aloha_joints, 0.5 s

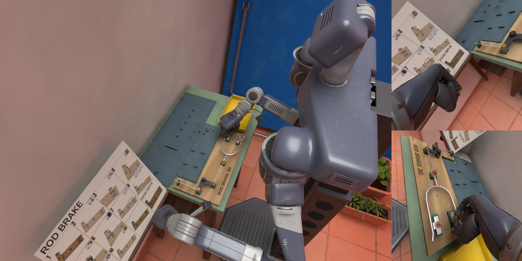R joints 3 -21 9 120 34 -79 -57, 313 -162 21, 0 0 -100, 70 71 0, 0, tips 17 35 106, 20 56 108, 7 44 65, -10 41 58, -21 40 53. L joints -66 -50 76 110 66 -60 -29, 362 338 66, -1 0 -100, -90 43 1, 0, tips 21 -44 80, 18 -47 124, 6 -44 74, -10 -40 66, -22 -39 60. Torso joints 658. Base. Camera 138 635 1005, 26 -59 -76, -92 -39 0
[-1.151, -0.877, 1.333, 1.928, 1.144, -1.052, -0.514, 0.00, 0.021, -0.044, 0.080, 0.018, -0.047, 0.124, 0.006, -0.044, 0.074, -0.010, -0.040, 0.066, -0.022, -0.039, 0.060, 0.045, -0.361, 0.164, 2.093, 0.598, -1.373, -0.994, 0.00, 0.017, 0.035, 0.106, 0.020, 0.056, 0.108, 0.007, 0.044, 0.065, -0.010, 0.041, 0.058, -0.021, 0.040, 0.053, 0.658, 0.000, 0.000, 0.000]

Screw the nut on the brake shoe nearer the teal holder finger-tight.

[-1.152, -0.879, 1.336, 1.931, 1.147, -1.054, -0.512, 0.00, 0.021, -0.044, 0.080, 0.018, -0.048, 0.125, 0.006, -0.044, 0.074, -0.010, -0.040, 0.066, -0.022, -0.039, 0.060, 0.146, -0.514, -0.035, 2.176, 0.320, -1.105, -0.577, 0.00, 0.019, 0.046, 0.100, 0.021, 0.043, 0.100, 0.007, 0.044, 0.066, -0.010, 0.042, 0.058, -0.021, 0.040, 0.052, 0.657, 0.000, 0.000, 0.000]
